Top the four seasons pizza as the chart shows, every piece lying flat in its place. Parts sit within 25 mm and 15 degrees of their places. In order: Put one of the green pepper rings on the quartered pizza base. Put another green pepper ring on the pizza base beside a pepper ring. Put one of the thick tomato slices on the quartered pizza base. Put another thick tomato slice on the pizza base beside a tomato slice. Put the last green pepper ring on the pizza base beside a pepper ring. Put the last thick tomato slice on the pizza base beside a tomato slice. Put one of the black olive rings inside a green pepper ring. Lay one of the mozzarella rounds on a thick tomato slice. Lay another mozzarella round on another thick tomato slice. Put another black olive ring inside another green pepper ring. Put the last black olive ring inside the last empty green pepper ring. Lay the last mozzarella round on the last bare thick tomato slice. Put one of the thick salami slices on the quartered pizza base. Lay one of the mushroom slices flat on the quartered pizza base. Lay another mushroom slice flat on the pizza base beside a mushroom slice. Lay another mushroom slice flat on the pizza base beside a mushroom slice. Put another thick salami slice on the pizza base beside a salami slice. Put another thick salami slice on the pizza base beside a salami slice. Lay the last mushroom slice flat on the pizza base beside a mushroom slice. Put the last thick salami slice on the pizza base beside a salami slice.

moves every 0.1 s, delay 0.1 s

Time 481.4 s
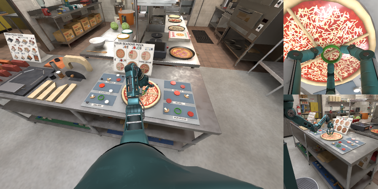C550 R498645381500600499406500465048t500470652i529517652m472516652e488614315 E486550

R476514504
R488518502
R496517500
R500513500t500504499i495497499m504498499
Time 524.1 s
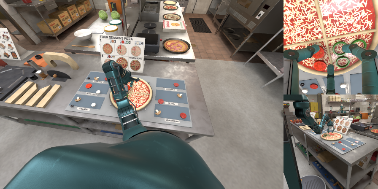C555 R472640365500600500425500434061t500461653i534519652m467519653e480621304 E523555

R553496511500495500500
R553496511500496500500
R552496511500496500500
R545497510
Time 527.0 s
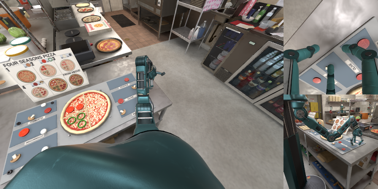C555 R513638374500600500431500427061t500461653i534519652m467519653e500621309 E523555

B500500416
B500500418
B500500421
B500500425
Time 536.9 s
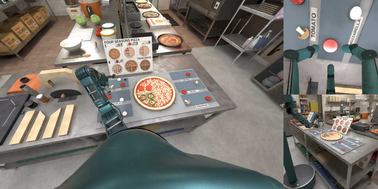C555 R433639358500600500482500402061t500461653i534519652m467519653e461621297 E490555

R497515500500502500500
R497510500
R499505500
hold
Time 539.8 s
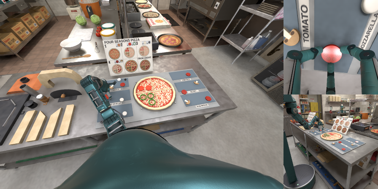C555 R431655358500600500480500402046t500470652i529517652m474515652e463626293 E490555

R500485500
R500480500i495497499
R500482500
R500487500
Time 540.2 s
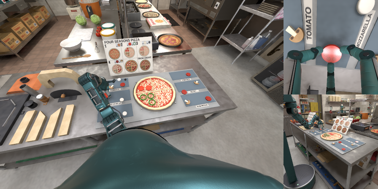C555 R431649358500600500480500402046t500470652i529517652m474515652e462624294 E490555

hold
R500498500
hold
hold
R506497502
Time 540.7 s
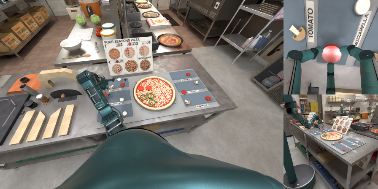C555 R431647358500600500480500402045t500470652i529517652m474515652e461623295 E490555

R512493505500501500500
R523491511500503500500
R532491515500504500500
R541492519500504500500
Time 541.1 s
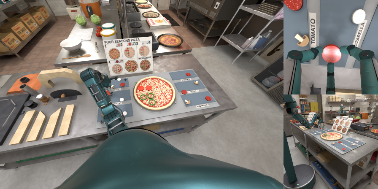C555 R437644361500600500477500403045t500470652i529516652m474515652e463623297 E490555

R546494521500504500500
R549496522500503500500
R549497522500503500500
R548498522
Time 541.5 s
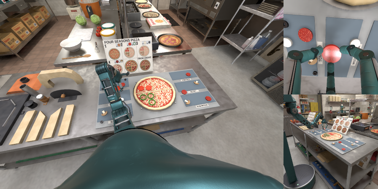C555 R457642369500600500472500404045t500471652i528516652m474515652e472622302 E490555

R548499522500502500500
R548500522
R548501522501502500500
R548501522
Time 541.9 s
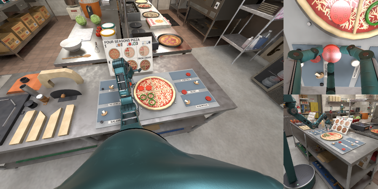C555 R477642379500600499470499405045t500471652i528516652m474515652e482621308 E490555

R548502522500502500500
R547503522500502500500
R546505521501502500500
R541508518501502499500
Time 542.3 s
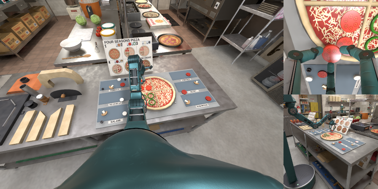C555 R497643388499600499467499406045t500471652i528516652m474515652e493617313 E490555

R534511515
R521516510
R510519505501501500500
R503518502
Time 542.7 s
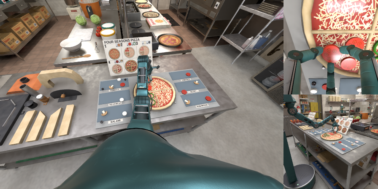C555 R509647393500600500466500406045t500471652i528516652m474515652e500613315 E490555

R500512500500500500500t500503499i497498499m503498499
R500506500t500501500i499499500m501499500
Rt500499500i501500500m499500500
Rt500498500i501501500m499501500
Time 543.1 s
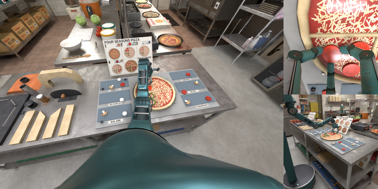C555 R510653394500600500465500406045t500470652i528516652m474515652e501615315 E490555

Rt500498500i502501500m498501500
Rt500498500i502501500m498501500
Rt500498500
Rt500497500m498501500
Ri499500500
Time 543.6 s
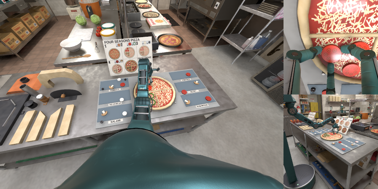C555 R510653394500600500465500406052t500466652i531518652m471517652e501615315 E490555

Rm498501500
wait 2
R500494500
R500488500501500500500
R500480500
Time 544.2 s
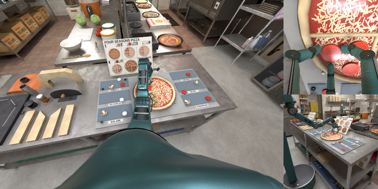C555 R510651394500600500465500406054t500465653i530518652m470518652e501615315 E490555

R500476499
R500478500
R500485500
R499493500
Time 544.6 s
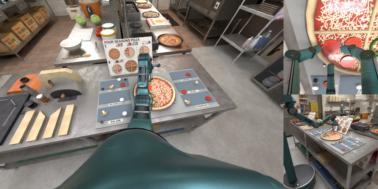C555 R510643394500600501465501406054t500465653i530518652m470518652e501612316 E490555

hold
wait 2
Rt500497501i502501501m498501501
Rt500485504i513507504m488507504
Rt500469504i527516504m473516504
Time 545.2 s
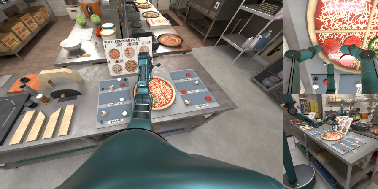C555 R509642394500600501465500406055t500464653i531518652m469518652e501612317 E490555

Rt500461500i536521500m464521500
Rt500469496i530518496m469518496
Rt500479496
Rt500490497
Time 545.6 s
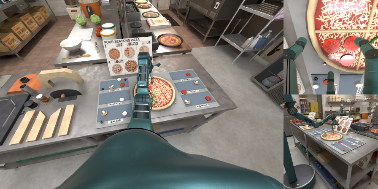C555 R509642394500600501465500406125t500429656i561535656m439535656e501612317 E490555

Rm498501499
hold
Rt500501500
R497499499t500511500i495497500m505497500
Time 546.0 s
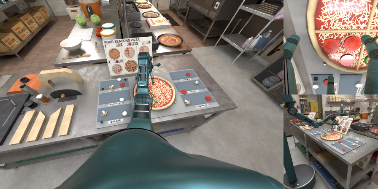C555 R509642394500600501465500406148t500415652i573542652m427542652e501612317 E490555

R490498498500499500500t500514500i490494500m510494500
R478498496t500512500i490494500m510494500
R465498494499498500500t500507500i490494500m510494500
R454499492t500505500i490494500m510494500
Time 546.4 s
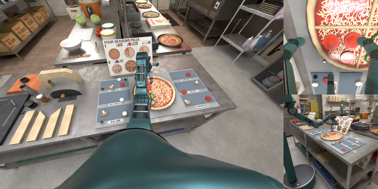C555 R506641393500600501466501406133t500427652i565538653m435538653e498612316 E490555

R448499490t500504500i490494500m510494500
R445500490t500505500i490494500m510494500
R444500490t500507500i490494500m510494500
R445500490t500508500i490494500m510494500
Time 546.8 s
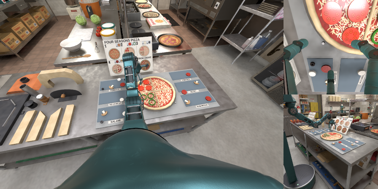C555 R487641390500600500467500405110t500434652i553531653m447531653e487614315 E490555

R445500490500501500500t500509500i490494500m510494500
R444501490t500509500i490494495m510494495
R444502490499501500500t500509500i490494490m510494490
R445503490499501500500t500508500i490494486m510494486
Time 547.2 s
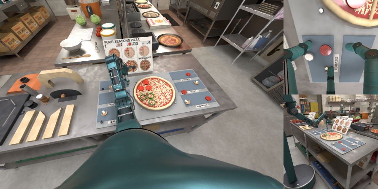C555 R461641385500600500466500406081t500445653i539523652m461523652e474612312 E490555

R445503490500501500500t500511496i490494489m510494489
R445504490t500512491i490494493m510494493
R446505491t500511488i492495497m508495497
R450508491t500512488i497498499m503498499
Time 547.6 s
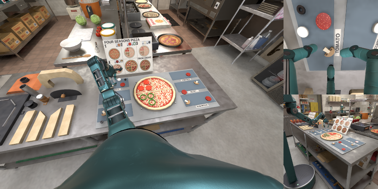C555 R438643381500600500465500406051t500459648i526515637m474515637e462607310 E490555

R458510492t500510493i498499500m502499500
R469511494t500508496i499499500m501499500
R481511497t500506499
R490508499t500494503i498499499m502499499
